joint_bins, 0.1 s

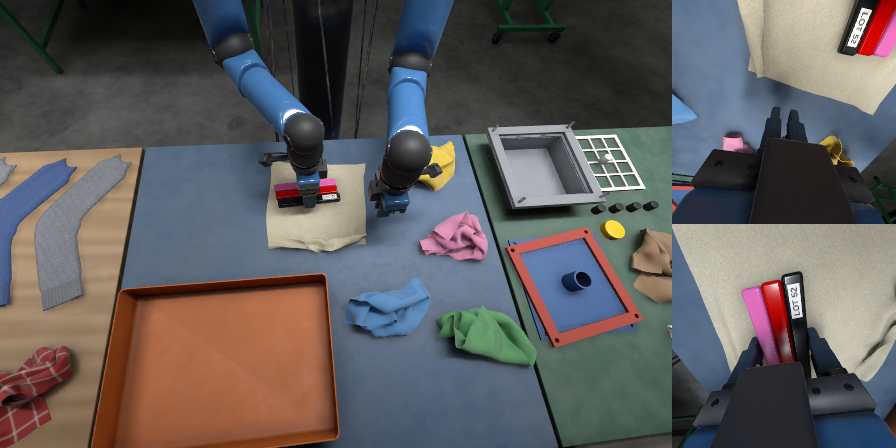R joints -34 -2 106 0 -103 -65, 362 -25 19, 0 0 -100, 99 15 0, 64. L joints -10 1 110 0 -111 -73, 427 156 61, 0 0 -100, -99 -13 0, 13. Torso joints 706. Base. Camera 738 10 704, -39 5 -92, 0 100 6

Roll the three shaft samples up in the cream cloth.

128 131 125 128 128 132 149 128 128 128 128 128 128 34 128 128 128 128
